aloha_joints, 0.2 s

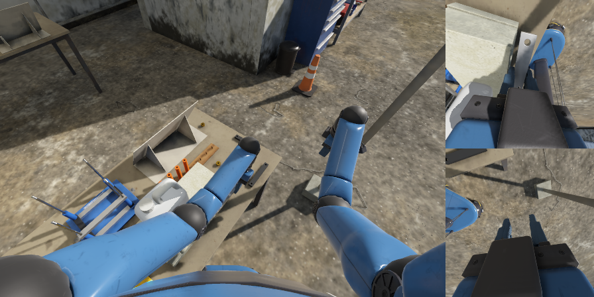R joints 23 30 81 -1 -102 -70, 593 -435 291, 14 -7 -99, 72 -68 14, 40. L joints -35 30 63 -2 -112 1, 460 -44 202, -25 21 -95, -56 -83 -4, 23. Torso joints 784. Base. Head 0 54. Camera 103 -1 980, 58 0 -81, 0 -100 0
[-0.615, 0.524, 1.103, -0.034, -1.957, 0.017, 0.25, 0.399, 0.527, 1.412, -0.010, -1.787, -1.219, 0.43, 0.784, 0.000, 0.000, 0.000, 0.001, 0.948]

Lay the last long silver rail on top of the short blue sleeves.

[-0.515, 0.596, 1.070, 0.006, -1.996, -0.119, 0.00, 0.399, 0.527, 1.412, -0.009, -1.787, -1.219, 0.43, 0.784, 0.000, 0.000, 0.000, 0.001, 0.948]
